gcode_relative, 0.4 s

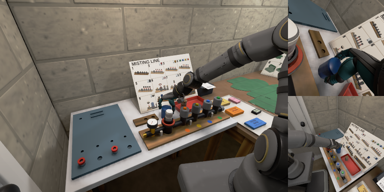R 472 151 872, 0 0 -100, 72 69 0, 60, tips 12 3 104, 20 76 105, 6 76 105. Camera -81 320 1283, 86 -8 -50, -11 -99 -3

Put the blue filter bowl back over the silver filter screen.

G91 G1 X-0.1 Y-0.1 Z-2.6 A0.0 B0.0 C0.0 S32.0
M100 (thumb) 1.9 24.0 -2.9
M100 (index) -0.9 -12.1 -1.0
M100 (middle) 0.0 -11.2 -1.8
